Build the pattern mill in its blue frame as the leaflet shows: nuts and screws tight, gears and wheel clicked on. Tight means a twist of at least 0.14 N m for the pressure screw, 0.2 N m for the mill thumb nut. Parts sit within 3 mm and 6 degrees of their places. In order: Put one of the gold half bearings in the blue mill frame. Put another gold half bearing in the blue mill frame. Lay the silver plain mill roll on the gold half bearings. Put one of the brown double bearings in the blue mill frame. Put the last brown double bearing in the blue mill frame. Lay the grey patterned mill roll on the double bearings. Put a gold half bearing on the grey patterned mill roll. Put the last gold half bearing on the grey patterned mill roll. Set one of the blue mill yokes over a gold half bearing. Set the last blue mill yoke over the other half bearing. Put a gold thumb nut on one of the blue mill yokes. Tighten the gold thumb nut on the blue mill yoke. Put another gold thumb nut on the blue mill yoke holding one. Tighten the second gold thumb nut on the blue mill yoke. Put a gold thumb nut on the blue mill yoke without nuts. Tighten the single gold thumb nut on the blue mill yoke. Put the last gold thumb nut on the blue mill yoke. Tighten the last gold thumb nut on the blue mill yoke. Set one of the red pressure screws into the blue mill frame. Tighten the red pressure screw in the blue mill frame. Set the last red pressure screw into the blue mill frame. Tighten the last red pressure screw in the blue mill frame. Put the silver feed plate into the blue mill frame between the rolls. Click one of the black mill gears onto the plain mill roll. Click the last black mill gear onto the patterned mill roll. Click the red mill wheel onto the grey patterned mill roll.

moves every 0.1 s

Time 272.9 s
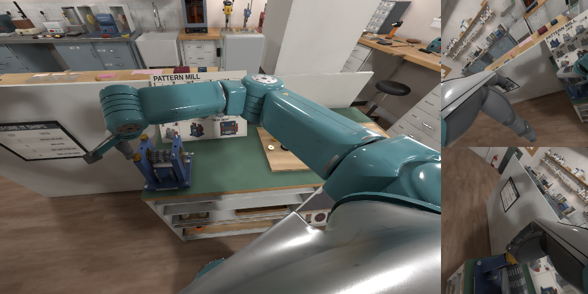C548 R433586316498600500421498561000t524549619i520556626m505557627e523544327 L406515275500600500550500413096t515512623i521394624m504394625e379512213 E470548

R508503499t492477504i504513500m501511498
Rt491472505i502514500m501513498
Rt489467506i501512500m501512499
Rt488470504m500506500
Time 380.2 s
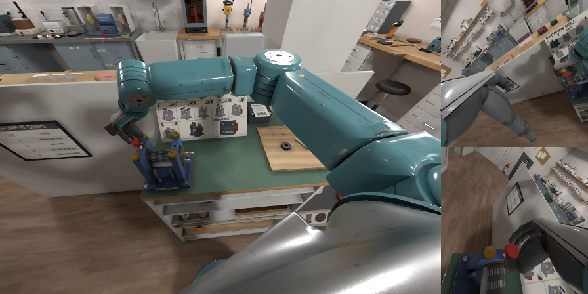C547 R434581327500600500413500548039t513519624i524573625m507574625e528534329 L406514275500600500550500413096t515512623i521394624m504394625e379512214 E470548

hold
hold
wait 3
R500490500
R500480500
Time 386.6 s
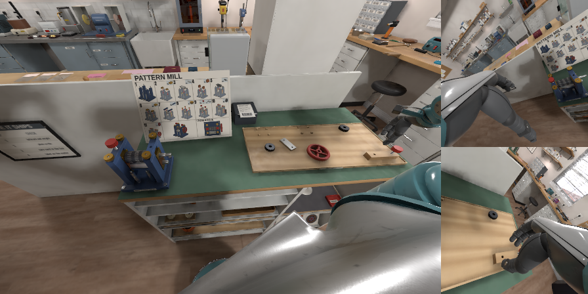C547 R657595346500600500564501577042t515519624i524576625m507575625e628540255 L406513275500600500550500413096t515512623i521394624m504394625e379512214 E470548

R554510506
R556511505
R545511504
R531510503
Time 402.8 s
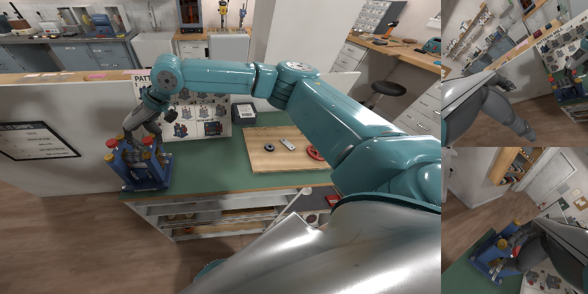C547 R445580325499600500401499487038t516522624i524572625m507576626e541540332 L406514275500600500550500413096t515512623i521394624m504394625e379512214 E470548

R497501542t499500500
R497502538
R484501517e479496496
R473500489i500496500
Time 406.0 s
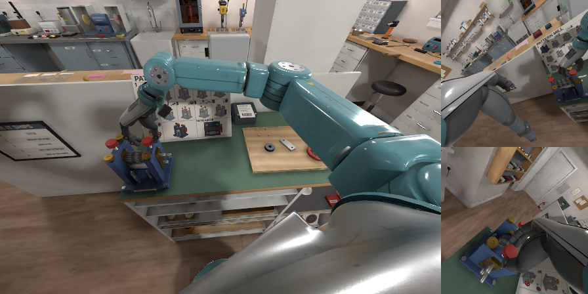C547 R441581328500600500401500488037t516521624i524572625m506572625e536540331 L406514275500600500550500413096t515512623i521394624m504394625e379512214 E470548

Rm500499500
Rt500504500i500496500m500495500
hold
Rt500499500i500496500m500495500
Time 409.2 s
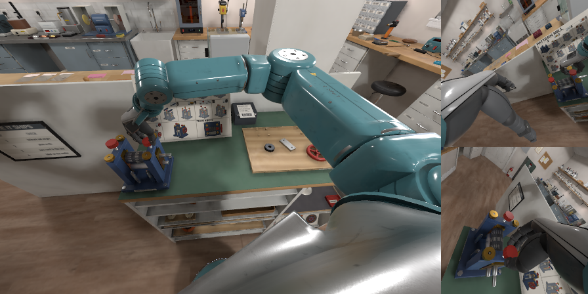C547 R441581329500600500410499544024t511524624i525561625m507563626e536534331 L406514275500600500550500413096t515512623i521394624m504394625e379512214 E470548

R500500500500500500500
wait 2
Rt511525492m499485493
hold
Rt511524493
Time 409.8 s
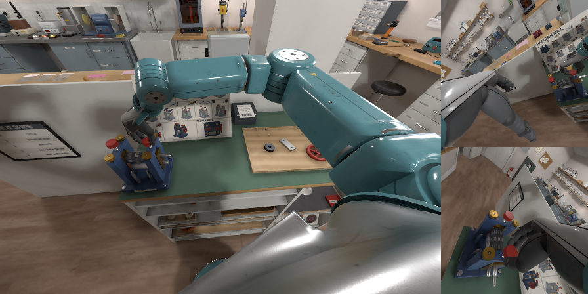C547 R441581329500600500410499544024t513524624i525561625m507563626e536534331 L406514275500600500550500413096t515512623i521394624m504394625e379512214 E470548

Rt505512498i499495499m499493498
Rt499500500i499500500m499500500
Rt499499500i500501500m500501500
Rt500499500i500502500m500501500
Rt500498500i500502500m500502500
Rt500497500i500503500m500503500
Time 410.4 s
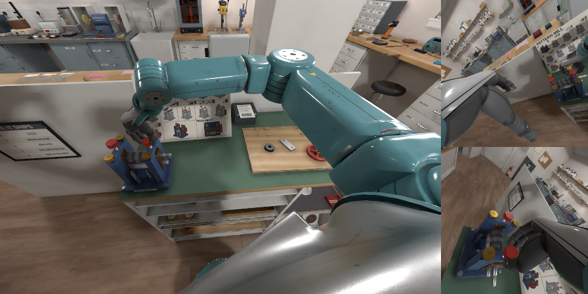C547 R441581329500600500410499544030t512520624i525564625m507566626e536534331 L406514275500600500550500413096t515512623i521394624m504394625e379512214 E470548

Rt502494500i500510500m500510499
Rt502497500m500508499
Rt502501500i499506500m500505499
Ri499502500
hold
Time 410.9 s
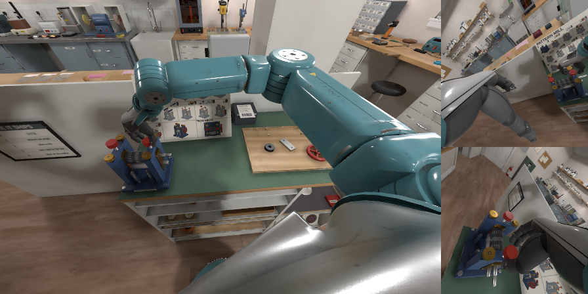C547 R441581329500600500410499544040t514519624i524573625m507574625e536534331 L406514275500600500550500413096t515512623i521394624m504394625e379512214 E470548

Rt501501500m500499500
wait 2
R500490500t500497500i500504500m500504500
R503481501t500491500i500510500m500510500
R517475505t500486500i500514500m500514500
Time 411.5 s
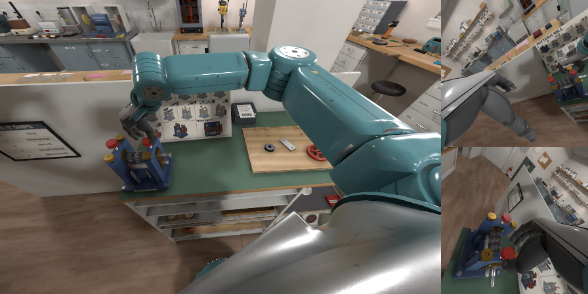C547 R442577329499600501410499544047t515516624i524578625m507578625e536532331 L406514275500600500550500413096t515512623i521394624m504394625e379512214 E470548

R534478509500501500500t500483500i500516500m500516500
R549489514500504500500t500486500i500513500m500513500
R559502516500507500500i500508500e557501502
R562510516499509499500e560504498
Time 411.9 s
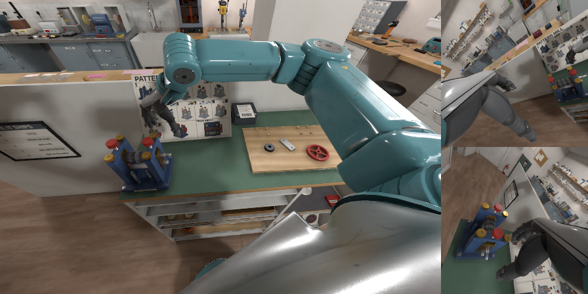C547 R460572334499600501413499549082t515498624i524595626m507595625e554530332 L406514275500600500550500413096t515512623i521394624m504394625e379512214 E470548

R562513516499509499500e560506493
R562515516499509499500e559509488
R562515517500509499500e558509483
R562515517500509499500e556509478
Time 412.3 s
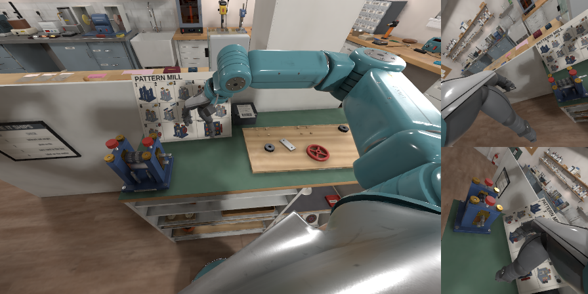C547 R486578341499600501420499560084t515497624i524596626m507596625e580534328 L406514275500600500550500413096t515512623i521394624m504394625e379512214 E470548

R562515517500509499500e554509473
R562515516500509500500e551508468
R562515516499510500500
R562514517499510499500
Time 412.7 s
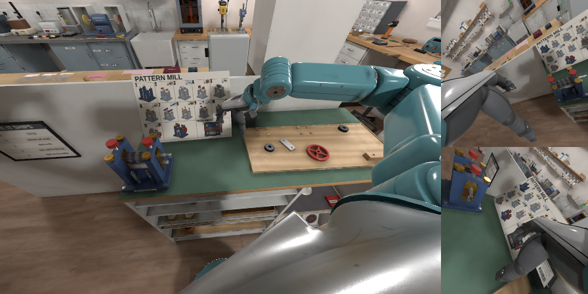C547 R512584348499600500429499570084t515497624i524596626m507596625e602537315 L406514275500600500550500413096t515512623i521394624m504394625e379512214 E470548

R561514517500509499500
R561514517500509499500
R562515516500509499500
R562515517500509500500
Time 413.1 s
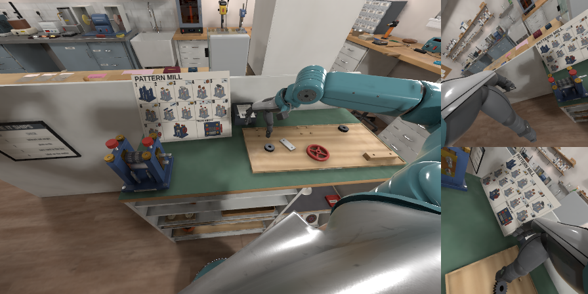C547 R538590355500600500439500579084t515497624i524596626m507596625e616538298 L406514275500600500550500413096t515512623i521394624m504394625e379512214 E470548

R561514517500509500500
R558513516500509500500e514501473
R553513514500508499500e510503478
R542512511500506499500
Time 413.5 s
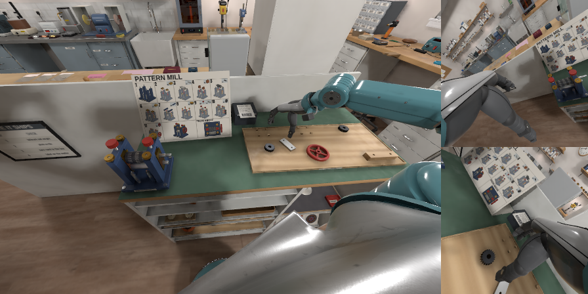C547 R562596361500600500449500586084t515497624i524596626m507596625e622539286 L406514275500600500550500413096t515512623i521394624m504394625e379512214 E470548

R532513508500504500500
R529521508
R530531508
R522532506
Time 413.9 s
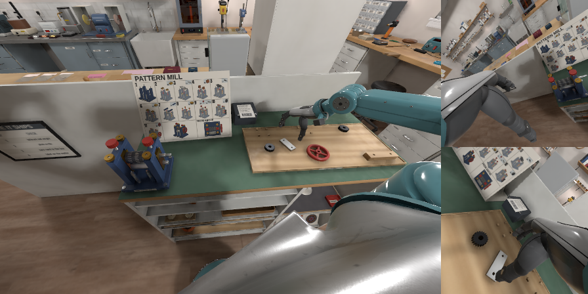C547 R576605365499600500452500588084t515497624i524596626m507596625e623538284 L406514275500600500550500413096t515512623i521394624m504394625e379512214 E470548

R511526503
R503517501
R501511500
hold
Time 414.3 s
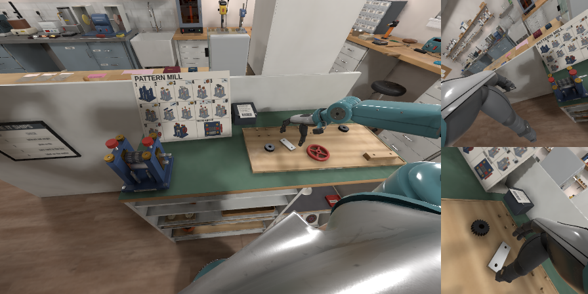C547 R579613366500600500452500588084t515497624i524596626m507596625e623539285 L406514275500600500550500413096t515512623i521394624m504394625e379512214 E470548

hold
hold
hold
hold
R499510500
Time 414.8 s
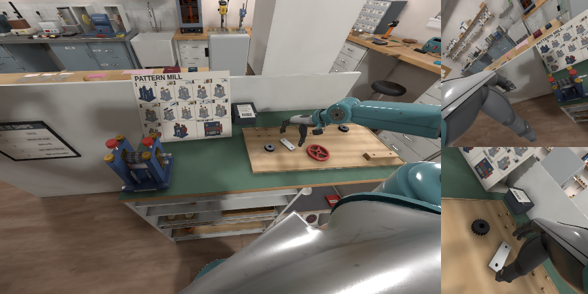C547 R579613366500600500452500588084t515497624i524596626m507596625e623539285 L406514275500600500550500413096t515512623i521394624m504394625e379512214 E470548

R499520500
R499522501
R500518501500500499500
R500513500
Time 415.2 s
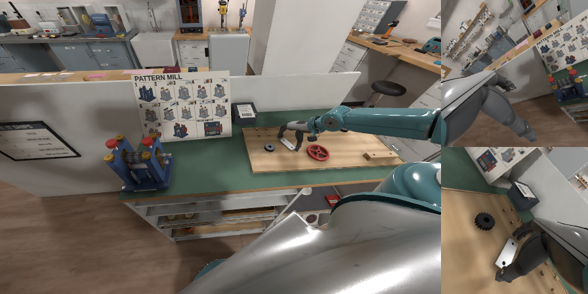C547 R578622366500600500452500588084t515497624i524596626m507596625e621539289 L406514275500600500550500413096t515512623i521394624m504394625e379512214 E470548

R500509500
R500504500
hold
hold
Rt500505500i500495500m500494500
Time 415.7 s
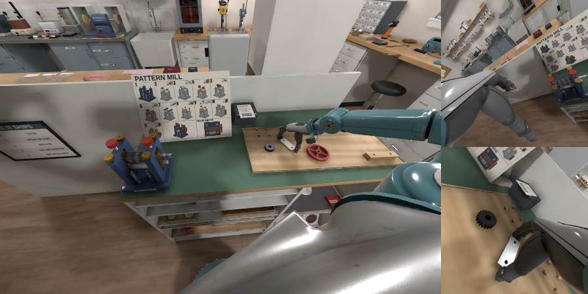C547 R579623366501600500452500588084t515497624i524596626m507596625e621539290 L406514275500600500550500413096t515512623i521394624m504394625e379512214 E470548

Rt500511500i500489500m500488500
Rt500511500i500489500m500488500
Rt500507500i500489500m500488500
Rt500503500i499500500m500499500
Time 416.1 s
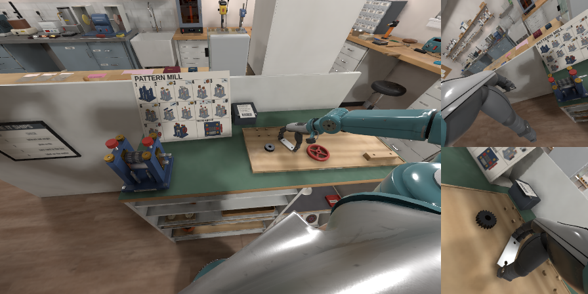C547 R578623366500600500452500588070t515502624i524587626m507587625e621539290 L406514275500600500550500413096t515512623i521394624m504394625e379512214 E470548

Rt501511501i499499500m499497500
Rt501519500i499496500m499495499
Ri500494500
Ri500492500m500492499
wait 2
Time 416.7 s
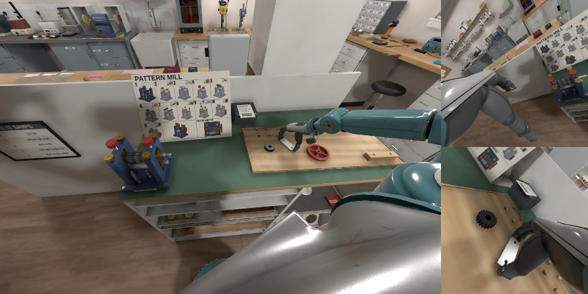C547 R579623366501600500452500588069t515505625i524589625m507588625e621539290 L406514275500600500550500413096t515512623i521394624m504394625e379512214 E470548

R500490500
R499477500
R495459499e507499485
R488447497500499500500e506500485
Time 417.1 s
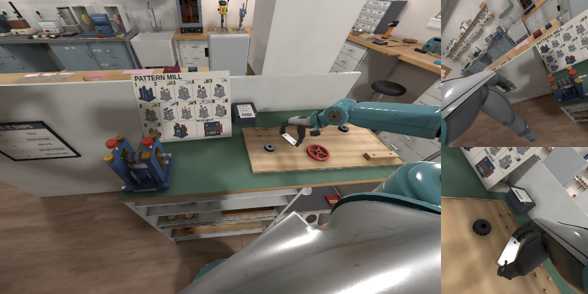C548 R577612365501600500452500588069t515505625i524589625m507588625e622539286 L406514275500600500550500413096t515512623i521394624m504394625e379512214 E470548

R472447492500490500500
R455457487499480500500
R442470484499474500500
R436480483500472500500
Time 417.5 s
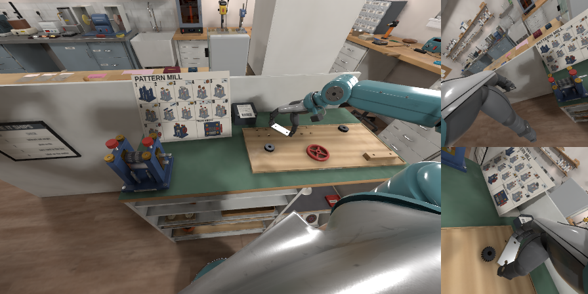C547 R558596360501600500429501571069t515505625i524589625m507588625e622539287 L406514275500600500550500413096t515512623i521394624m504394625e379512214 E470548

R434485481500472501500
R434485481500472501500
R434485481499472500500
R434485481499473500500
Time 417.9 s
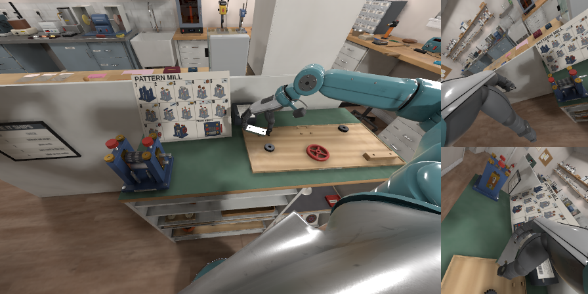C547 R530590352501600500407501537069t515505625i524589625m507588625e613539302 L406514275500600500550500413096t515512623i521394624m504394625e379512214 E470548

R434485481500473501500e465495541
R434485481500472501500
R435484482500472500500t499516499
R434485481500473500500
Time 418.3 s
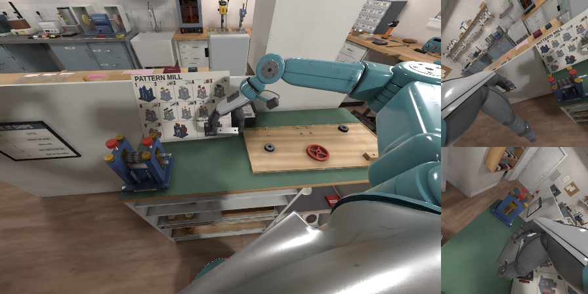C547 R503583344501600500400501497069t515505624i524589625m507589625e596536319 L406514275500600500550500413096t515512623i521394624m504394625e379512214 E470548

R434485482500473501500
R435485481500473501500
R435485481500473501500e431493521
R436486481500474500500
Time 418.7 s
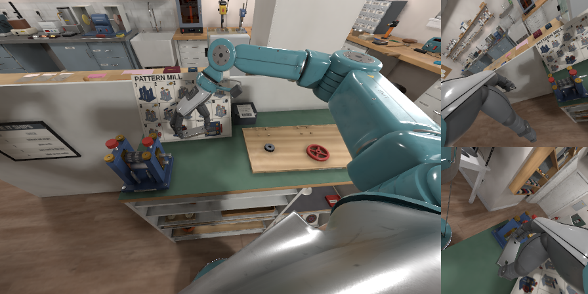C548 R475577336500600500409500459069t514505624i524588625m507589625e568535331 L406514275500600500550500413096t515512623i521394624m504394625e379512214 E470548

R445488484500477500500
R456492487500482501500
R471495492500488501500
R480496494500492500500t502516500
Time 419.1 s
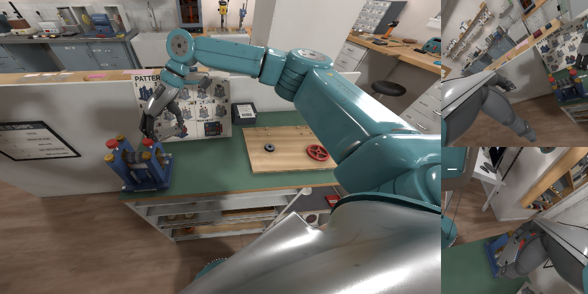C547 R459574331500600500421500438069t514505624i524588625m507589625e545534332 L406514275500600500550500413096t515512623i521394624m504394625e379512214 E470548

R480497494500496500500
R475498493501498501500e476496496
R474499492e476496495
R475500493e477497494
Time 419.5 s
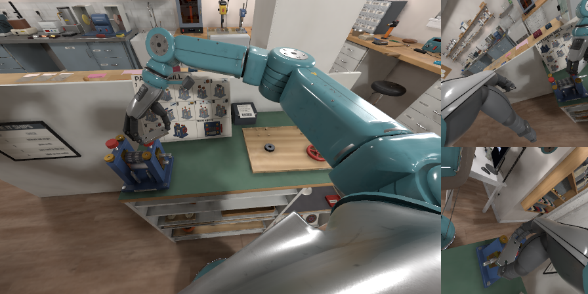C548 R449574328500600501423500436069t515504624i524588625m507588625e535533331 L406514275500600500550500413096t515512623i521394624m504394625e379512214 E470548

R482502495
R490504497500500500500
R496503499
hold
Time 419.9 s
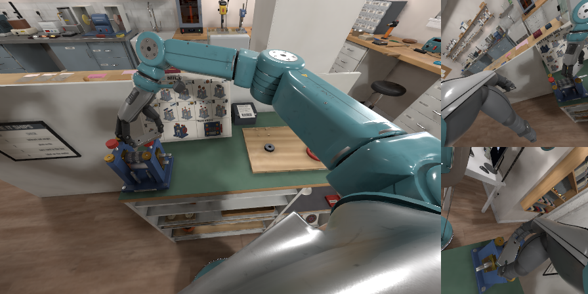C547 R445575327500600501423500436069t515504624i524588625m507588625e530534329 L406514275500600500550500413096t515512623i521394624m504394625e379512214 E470548

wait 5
R500500499
R501502499
R501504499
R500505500
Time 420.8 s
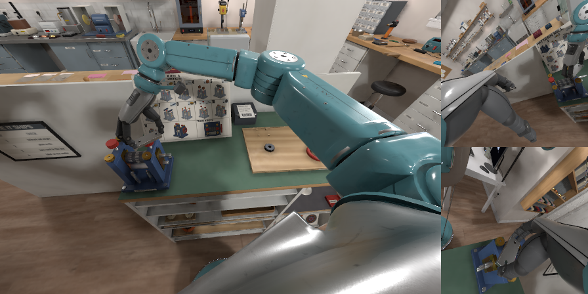C547 R445576327500600501423500436069t515504624i524588625m507588625e530534330 L406514275500600500550500413096t515512623i521394624m504394625e379512214 E470548

R500504500
R500504500
R500503500
hold
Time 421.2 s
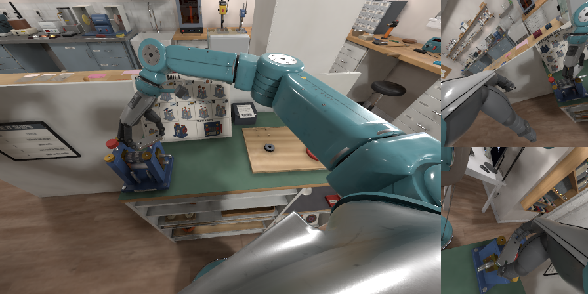C547 R445578327500600501423500436069t515504624i524588625m507588625e530535330 L406514275500600500550500413096t515512623i521394624m504394625e379512214 E470548

hold
R500501500t500508500i500496500m500496500
Rt499500500i500500501m500499500
Rt500499500i500501500m500501500
Rt500499500i500502500m500502500
Rt500499500i500502500m500502500
Rt500498500i500503500m500503500
Rt500495500i500505500m500506500
